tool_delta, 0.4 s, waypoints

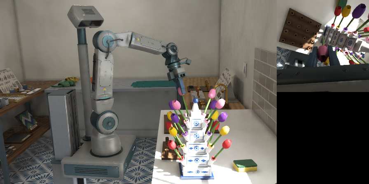R 208 347 1446, 24 94 -26, 37 -34 -87, 24. Base. Camera 1608, -1 23 97, 100 4 0

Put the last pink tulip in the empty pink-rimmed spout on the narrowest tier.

R416564453477506500498 B500500500
